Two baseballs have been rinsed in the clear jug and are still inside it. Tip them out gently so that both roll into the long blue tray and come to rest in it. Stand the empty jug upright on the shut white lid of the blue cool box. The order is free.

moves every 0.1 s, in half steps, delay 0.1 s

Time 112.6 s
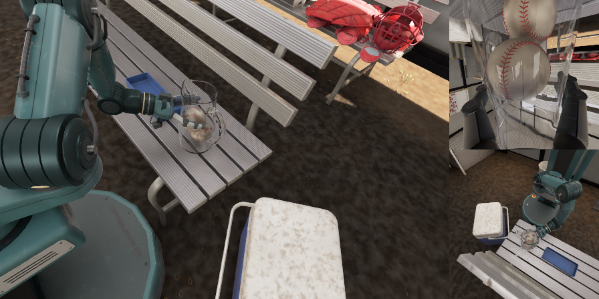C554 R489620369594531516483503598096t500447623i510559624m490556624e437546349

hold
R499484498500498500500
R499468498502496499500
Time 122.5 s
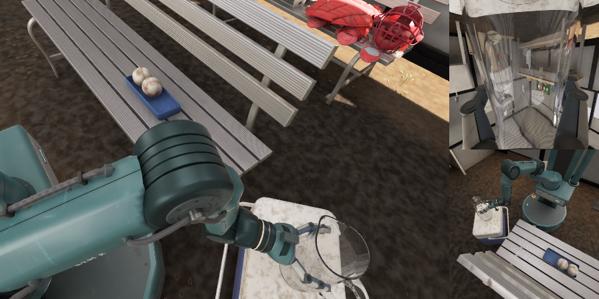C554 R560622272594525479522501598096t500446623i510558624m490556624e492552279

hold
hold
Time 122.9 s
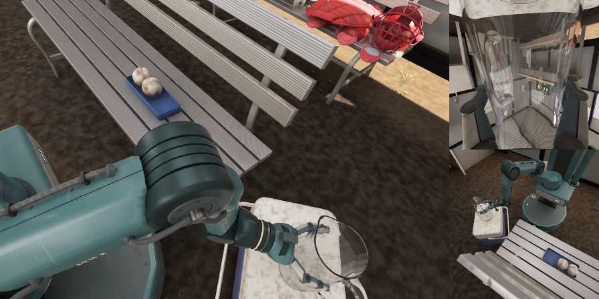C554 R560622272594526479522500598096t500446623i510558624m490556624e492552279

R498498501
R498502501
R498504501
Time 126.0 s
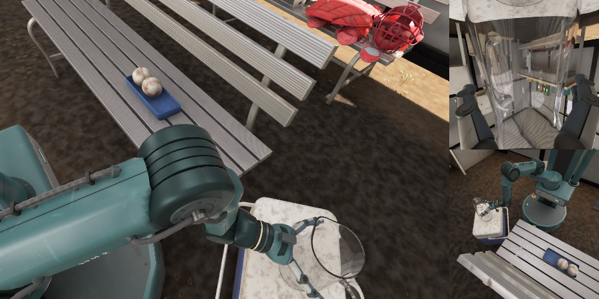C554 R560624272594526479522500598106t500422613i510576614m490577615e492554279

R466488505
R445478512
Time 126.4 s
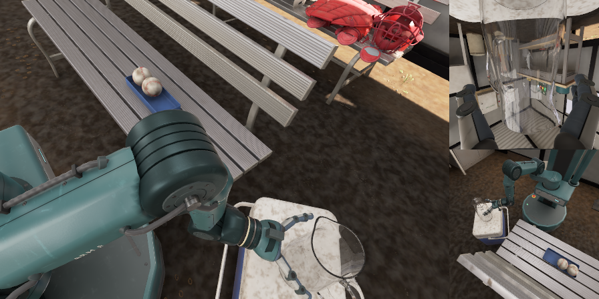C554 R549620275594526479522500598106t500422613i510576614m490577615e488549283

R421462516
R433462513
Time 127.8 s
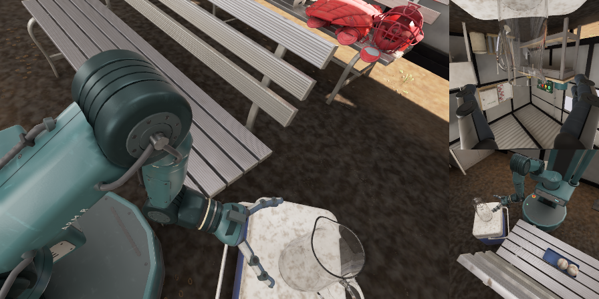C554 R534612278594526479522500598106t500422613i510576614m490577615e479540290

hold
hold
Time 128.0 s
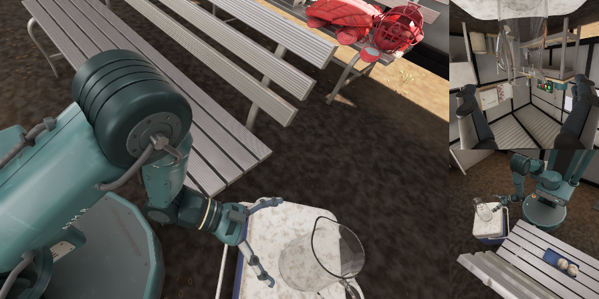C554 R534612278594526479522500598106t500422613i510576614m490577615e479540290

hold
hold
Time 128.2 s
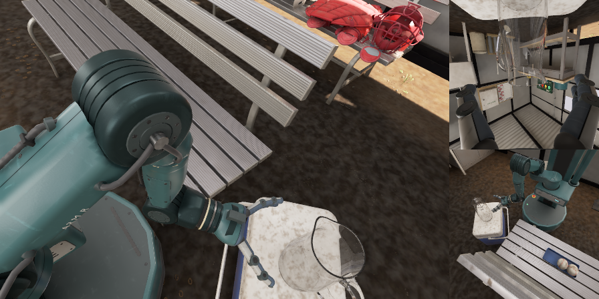C554 R534612278594526479522500598106t500422613i510576614m490577615e479540290

hold
hold
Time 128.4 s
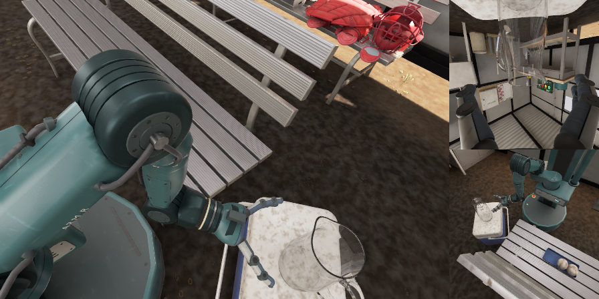C554 R534612278594526479522500598106t500422613i510576614m490577615e479540290

done
